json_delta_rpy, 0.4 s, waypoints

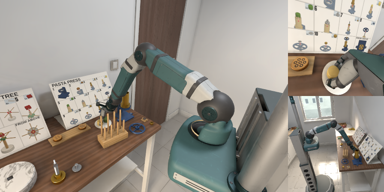R 690 -108 891, 15 38 -91, 69 -71 -18, 32, tips 15 14 124, 15 78 125, 6 44 75. Base. Camera 78 519 1528, 39 -80 -45, -88 -47 8

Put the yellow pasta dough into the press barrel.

{"arm": {"position": {"x": -0.2, "y": 0.1, "z": -0.8}, "rotation": {"roll": 0.0, "pitch": 0.0, "yaw": -0.4}, "grip": 0.20, "thumb": {"thumb_x": -0.3, "thumb_y": 8.8, "thumb_z": 0.0}, "index": {"index_x": -0.3, "index_y": -8.7, "index_z": 0.0}, "middle": {"middle_x": 0.0, "middle_y": 0.0, "middle_z": 0.1}}, "base": {"forward": 0.0, "left": 0.0, "turn_left": -0.1}}
